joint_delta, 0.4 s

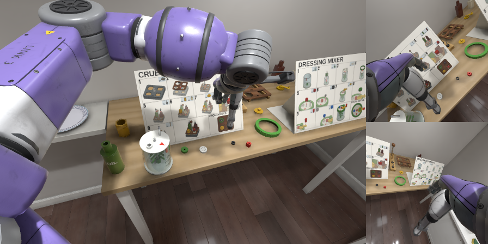R joints 5 135 31 115 111 -59 48, 414 -221 1327, 0 0 -100, 100 0 0, 96, tips 15 -12 123, 21 106 124, 4 106 125, -13 107 122. L joints 113 33 -100 108 62 -92 104, 500 110 1119, 0 0 -100, -88 -48 0, 96, tips 15 12 123, 24 -105 124, 6 -106 125, -10 -40 66. Torso joints 520. Base. Head 28 42. Camera 99 40 1423, 66 35 -67, 47 -88 0

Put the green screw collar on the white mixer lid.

R500501501501500501501500t500500500 L500501500501500500500500t500500500i500499500m500500500r500500500 B549432562 E499499
